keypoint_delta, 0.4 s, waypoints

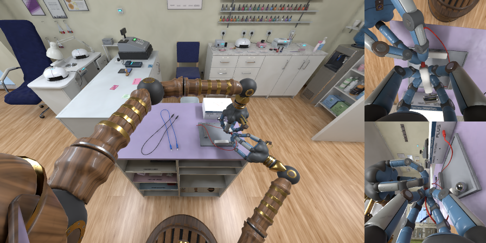R 302 594 444, -65 -1 76, -54 71 -45, 4, tips 0 -9 179, 11 0 179, 0 14 179, -12 -1 180. L 282 590 499, 0 100 0, -65 0 -76, 23, tips 0 22 176, 17 -11 174, 3 -21 175, -20 9 175. Base. Camera 701, 0 72 69, 100 0 0

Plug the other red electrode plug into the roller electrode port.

R499501500507490505493509493t500487500i510500499m500507498r490501498 L500501501511499512490499489t501482489i479514487m494522487r522488487 B500500500
